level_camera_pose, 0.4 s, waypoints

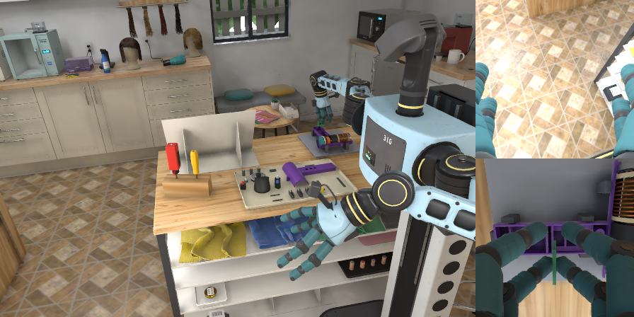R 407 669 1662, 19 98 2, 17 -2 -98, 11, tips 19 -14 131, 19 14 131, -19 7 130, -19 -8 130. L 77 476 536, -79 61 12, 16 0 99, 112, tips 19 66 131, 19 -66 131, -19 -66 131, -19 66 131. Base. Camera 793, -3 46 89, 100 6 0
R602667665519598502517498402011t500500500i500500500m500500500r500500500 L519619384421561512516500599112t500500500i500500500m500500500r500500500 B500500500

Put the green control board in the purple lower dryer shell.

R603675667520598503518500402012m500484491r500516492
